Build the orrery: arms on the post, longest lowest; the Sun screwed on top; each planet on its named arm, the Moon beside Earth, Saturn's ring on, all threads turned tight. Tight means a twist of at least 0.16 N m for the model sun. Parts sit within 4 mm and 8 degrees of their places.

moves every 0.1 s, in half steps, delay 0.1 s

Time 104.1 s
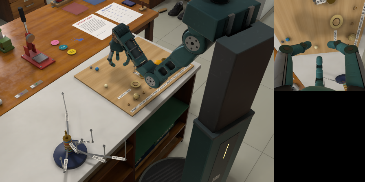C543 R479753573498600500516500401048t500467652i528516652m472516652e524734521

R587542544501520499500
R578540536501518499500
R570536527501516499500
R558532520501512499500
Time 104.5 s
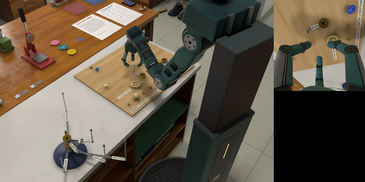C543 R498762582499600500501500400048t500467652i528516652m472516652e535738521

R545526515501510499500
R531522509
R521516505499504499500
R510508502
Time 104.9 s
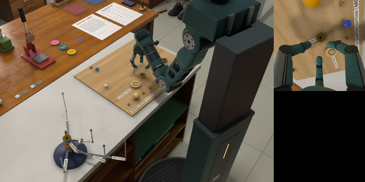C543 R508768586499600501493501400048t500467652i528516652m472516652e540740519

hold
hold
R500518500
R501536499501502499500
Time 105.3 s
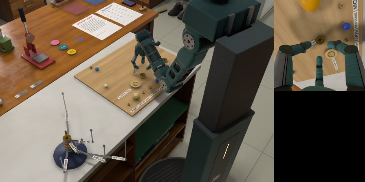C543 R510769586500600500492500400048t500467652i528516652m472516652e541740519

R503546497
R503546497
R503546500
R501542501
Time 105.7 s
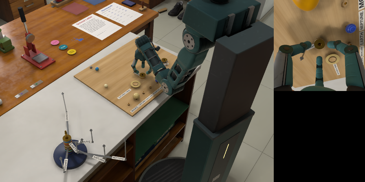C543 R510778586501600500491500400048t500467652i528516652m472516652e543742516

R500534500
R500522500
R500510500
hold
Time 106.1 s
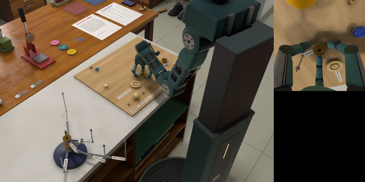C543 R510786586500600500491500400048t500467652i528516652m472516652e544742514

hold
R500500500
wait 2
Rt500505500i495497500m504498500
Rt500510500i490494500m509495500
Rt500502499i497498499m503498499
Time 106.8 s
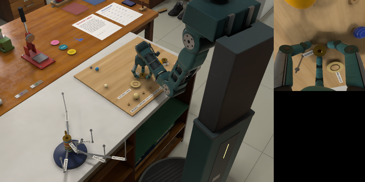C543 R510786586500600501491501400047t500468652i528516652m473516652e544742514

Rt500507497i490494496m510494496
Rt500503500i499500500m499500500
Rt500502501i502501501m498501501
Rt500501500i495497499m504497499
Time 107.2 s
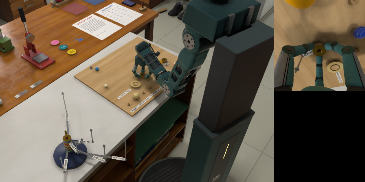C543 R510786586500600501491501400033t500475651i521512651m479512651e544742514

Rt500507496i486492493m513492494
Rt500512494i481489490m519489491
hold
hold
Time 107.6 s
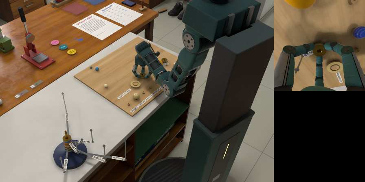C543 R510786586500600500491501400030t500477651i520512651m480512651e544742514

hold
R499478499
R496456498
R486432497500498500500
R476414492500496500500
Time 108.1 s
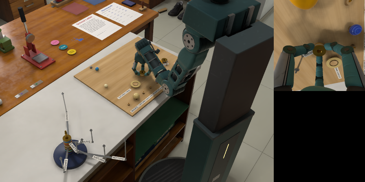C543 R510780586500600501491501400030t500477651i520512651m480512651e543742515

R459406486500494500500
R444412482500492500500
R431422474499490501500
R424432470497490500500
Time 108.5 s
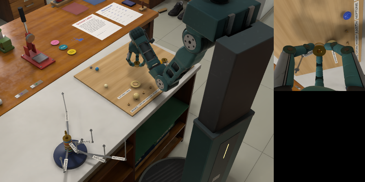C543 R500761582500600501496501400030t500477651i520512651m480512651e536739520

R420442463499488499500
R416450456500488500500
R415458449500488500500i484489491m516489491
R415464446500488500500i484489491m516489491
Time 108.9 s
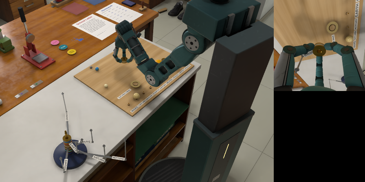C543 R482749574500600501505501400030t500477651i520512651m480512651e524733522

R418470440499488501500i484489491m516489491
R419474433499486501500i484489491m516489491
R422478430500486500500i484489491m516489491
R424482426500488500500i484489491m516489491
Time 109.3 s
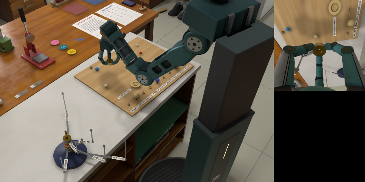C543 R464743560500600501515501401030t500477651i520511651m480512651e512728519

R428484422499488501500i484489491m516489491
R432486418499486501500i484489491m516489491
R438488415500486500500i484489491m516489491
R441492412500488500500i484489491m516488491
